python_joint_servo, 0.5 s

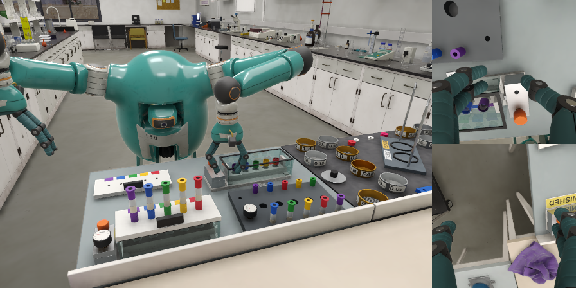R joints 117 76 -66 82 101 -107 -55, 553 -316 237, 1 0 -100, 0 100 0, 126, tips 0 -75 146, 12 74 147, -12 74 147. L joints 124 74 -92 115 -77 80 -28, 465 194 101, 0 2 -100, -5 -100 -2, 44, tips 0 31 145, 12 -30 147, -12 -30 147. Torso joints 389. Camera 1217 45 527, -90 14 -41, 15 99 1
right.servo_j([2.042, 1.332, -1.146, 1.438, 1.771, -1.872, -0.951])
right.gripper.move(0.126)
right.move_thumb(0.000, -0.075, 0.146)
right.move_index(0.012, 0.074, 0.147)
right.move_middle(-0.012, 0.074, 0.147)
left.servo_j([2.158, 1.292, -1.601, 2.003, -1.345, 1.398, -0.486])
left.gripper.move(0.044)
left.move_thumb(0.000, 0.031, 0.145)
left.move_index(0.012, -0.030, 0.147)
left.move_middle(-0.012, -0.030, 0.147)
torso.move(0.389)

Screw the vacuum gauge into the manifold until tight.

right.servo_j([2.046, 1.332, -1.145, 1.437, 1.772, -1.875, -0.951])
left.servo_j([2.196, 1.267, -1.663, 1.909, -1.307, 1.384, 0.163])
left.move_index(0.012, -0.029, 0.147)
torso.move(0.388)
